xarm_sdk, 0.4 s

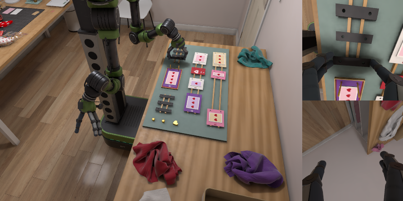R 119 -687 160, 16 -74 -65, 90 -16 41, 126, tips 0 -75 146, 12 74 147, -12 74 147. L 398 80 49, 0 0 -100, 100 2 0, 85, tips 0 50 145, 12 -52 146, -12 -53 146. Base. Camera 574 -1153 985, -20 64 -74, 97 25 -4
right.set_servo_cartesian([119.0, -687.3, 160.0, 148.0, 39.7, 57.9])
right.set_gripper_position(850)
right.move_thumb(0.0, -74.8, 145.6)
right.move_index(11.5, 73.6, 146.7)
right.move_middle(-11.5, 73.6, 146.7)
left.set_servo_cartesian([398.1, 80.1, 49.1, 179.7, -0.1, 91.0])
left.set_gripper_position(574)
left.move_thumb(0.0, 49.7, 145.3)
left.move_index(11.5, -52.3, 146.4)
left.move_middle(-11.5, -52.8, 146.3)
base.move(0.0, 0.0, 0.0)

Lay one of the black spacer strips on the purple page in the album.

right.set_servo_cartesian([119.1, -687.2, 160.1, 148.1, 39.6, 57.9])
left.set_servo_cartesian([399.1, 13.1, 97.7, 180.1, -0.2, 90.4])
left.set_gripper_position(477)
left.move_thumb(0.0, 40.8, 145.4)
left.move_index(11.5, -43.9, 146.6)
left.move_middle(-11.5, -45.0, 146.6)
